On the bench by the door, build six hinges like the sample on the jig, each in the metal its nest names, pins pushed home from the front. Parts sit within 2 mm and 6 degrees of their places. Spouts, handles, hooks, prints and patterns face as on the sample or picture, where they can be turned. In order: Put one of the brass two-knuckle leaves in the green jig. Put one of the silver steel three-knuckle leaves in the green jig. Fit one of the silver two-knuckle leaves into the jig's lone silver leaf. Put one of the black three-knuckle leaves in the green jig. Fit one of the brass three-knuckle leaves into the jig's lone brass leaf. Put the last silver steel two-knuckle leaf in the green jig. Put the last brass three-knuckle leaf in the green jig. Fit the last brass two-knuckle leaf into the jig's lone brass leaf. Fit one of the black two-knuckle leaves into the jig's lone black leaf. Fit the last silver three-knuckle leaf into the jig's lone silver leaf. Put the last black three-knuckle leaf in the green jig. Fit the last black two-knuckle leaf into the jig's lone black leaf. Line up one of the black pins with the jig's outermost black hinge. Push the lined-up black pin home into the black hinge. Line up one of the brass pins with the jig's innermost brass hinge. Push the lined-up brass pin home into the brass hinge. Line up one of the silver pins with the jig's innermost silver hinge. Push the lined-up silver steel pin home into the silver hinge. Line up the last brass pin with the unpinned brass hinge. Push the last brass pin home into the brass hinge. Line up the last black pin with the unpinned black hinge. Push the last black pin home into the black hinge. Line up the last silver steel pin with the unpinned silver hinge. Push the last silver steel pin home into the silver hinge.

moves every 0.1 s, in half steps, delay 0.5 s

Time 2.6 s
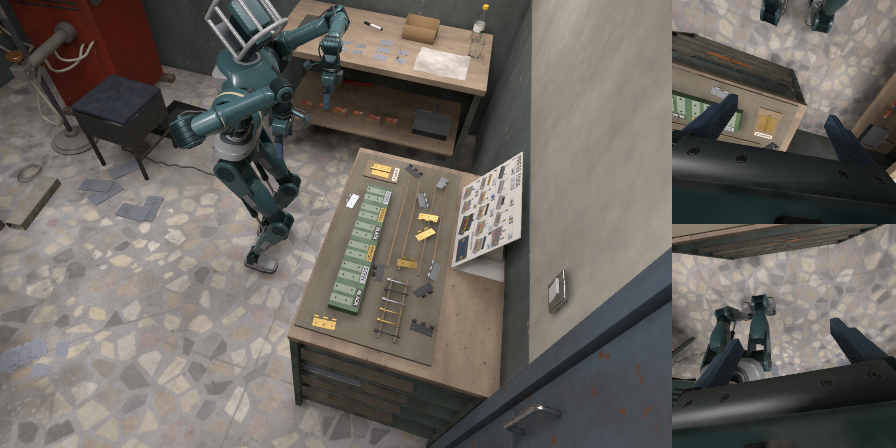C553 R468744519501600500481500402110e402707488 L505747588499600499518501598110e511706663

hold
B502499497
B506495488
B513490475
B519484462
B525480451
B529476443
B532472435
B535470429
B537468426
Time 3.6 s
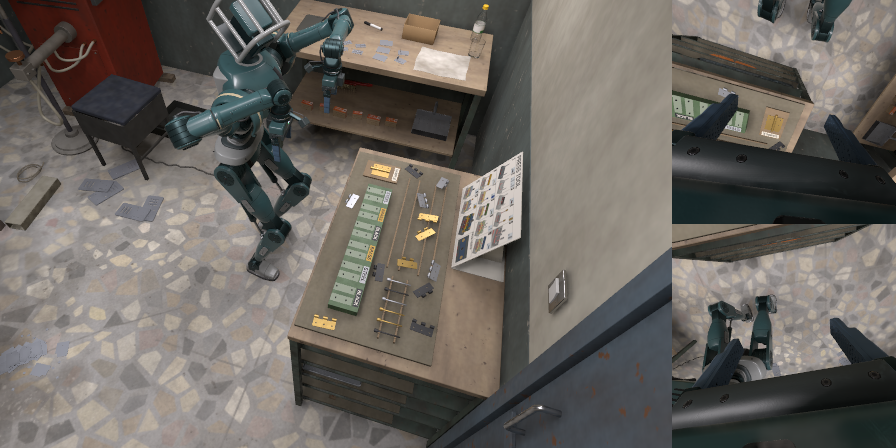C553 R466744512501600500474500403110e397706485 L507747578499600499525501597110e518706652

B537467424
B537467424
B536469427
B534471431
B530474438
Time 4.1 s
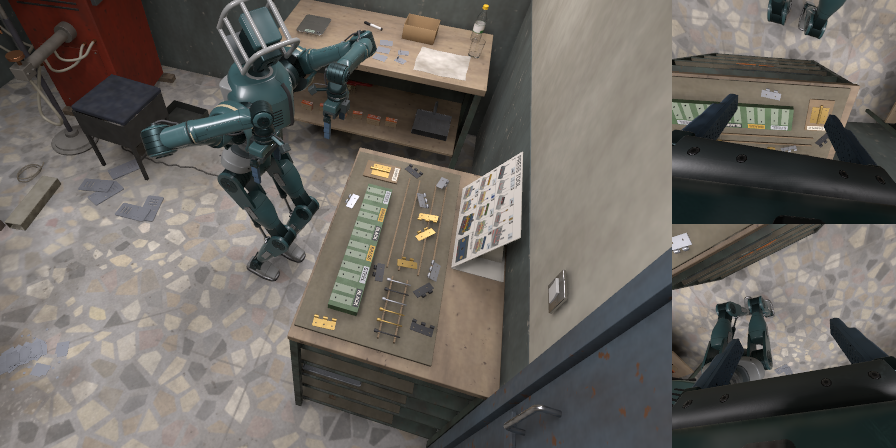C553 R453744484501600500451500413110e380707475 L509747538499600499549501587110e539706607

B526478446
B522482456
B516487468
B510492480
hold
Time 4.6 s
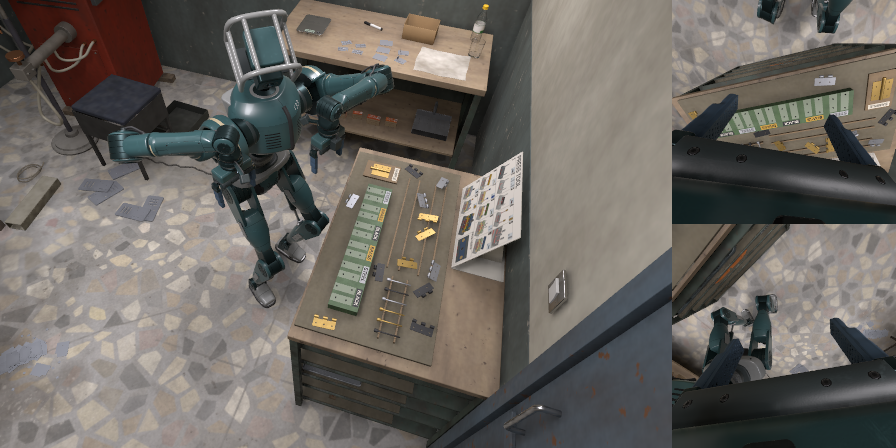C553 R432745458501600500430501429110e359707470 L501747496499600500570501571110e547706554

hold
hold
hold
hold
L504504499500496500477
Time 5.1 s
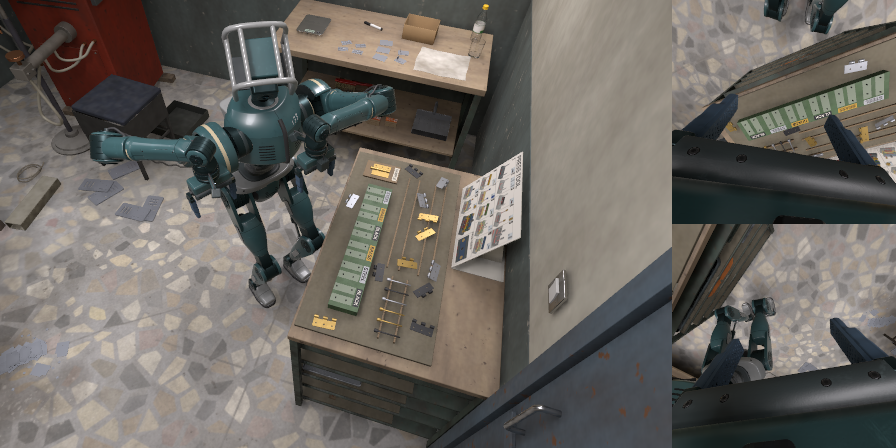C553 R422745450501600500422501437110e351707470 L494747480499600500577501563110e546706533

L514508502500490500500
L532520502501474498500
L553536504499458498500
L578550504497440495500
L595560506497426495500
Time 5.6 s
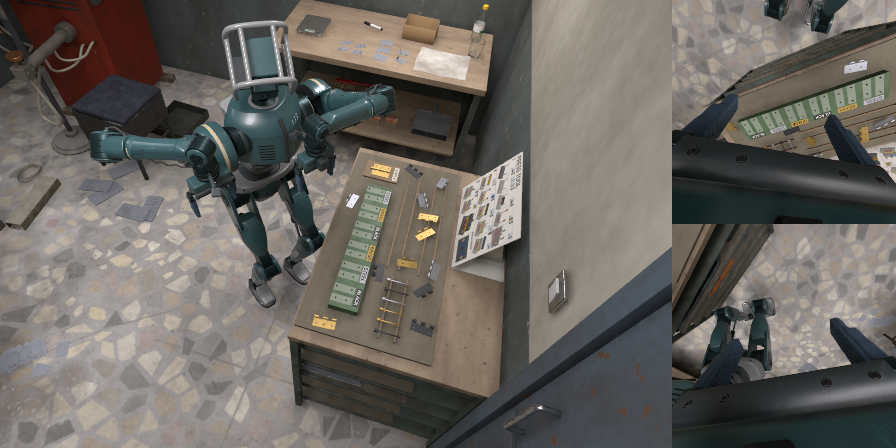C553 R422744451501600500422500437110e351707470 L495748481499600500576501564108e547706534

L602566506497420495500e541520548
L604568507497420495500e537520547
L602566506495420495500e534522544
L604566507493418494500
L604566507493418496500
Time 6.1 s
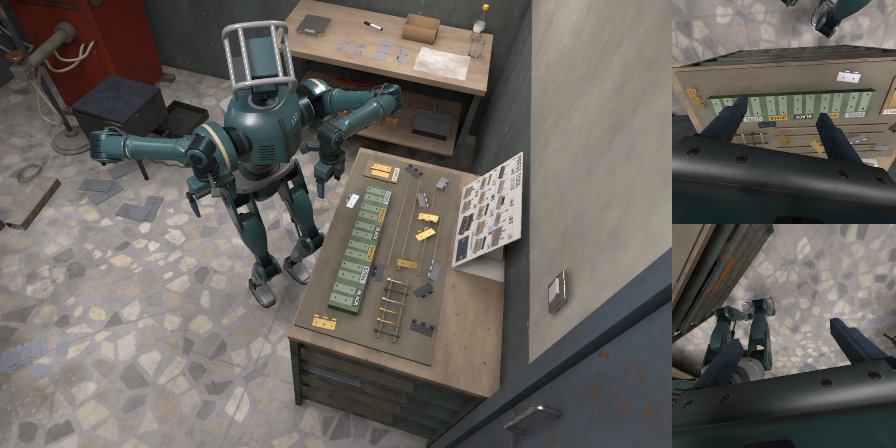C553 R422744451501600500422500437110e351707470 L511758482502600499541500591087e555710542

L604566507493418496500
L604568507491420494500
L604568507491420494500
L604566507489418495500e514528518
L602566506489418495500e510526515
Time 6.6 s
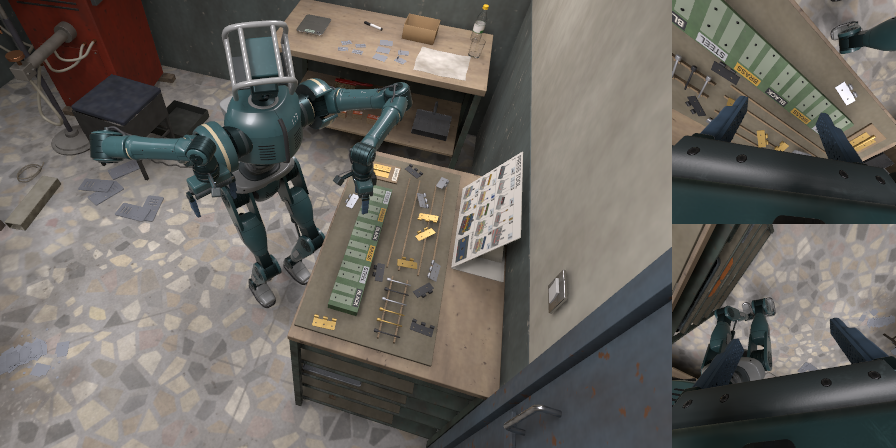C553 R422744451501600500422500437110e351707470 L539777483507600498465504594087e565717554

L602566506487420495500e510532509
L604568507486420496500e509536504
L602568506486420496500
L598568505486424496500
L582564503486436496500
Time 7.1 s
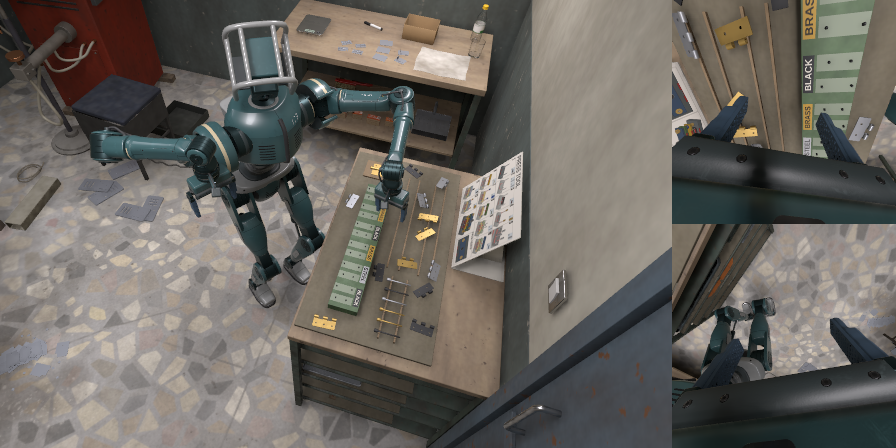C553 R422744451501600500422500437110e351707470 L568795485513599498410512542087e569726560

L563554504489450495500
L539534502493470496500
L519516499496486499500
hold
L500500500500498500500
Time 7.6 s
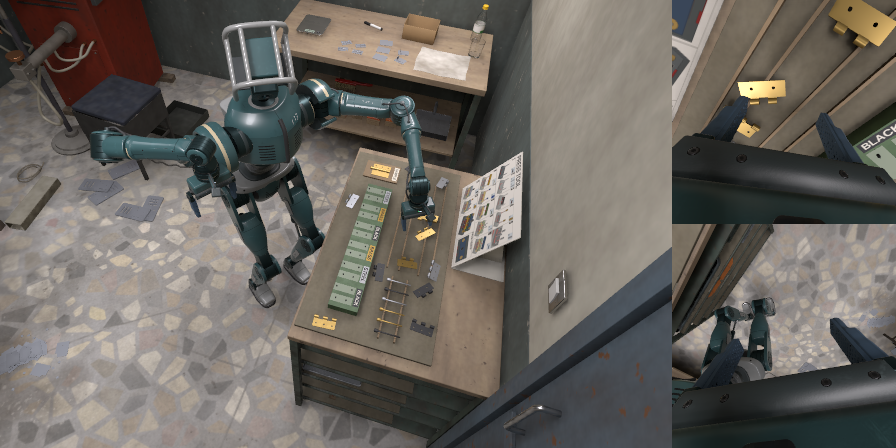C553 R422744451501600500422500437110e351707470 L594814487517598497405515472087e571736559

hold
hold
L502504499
L507510498500502500500
L509520498
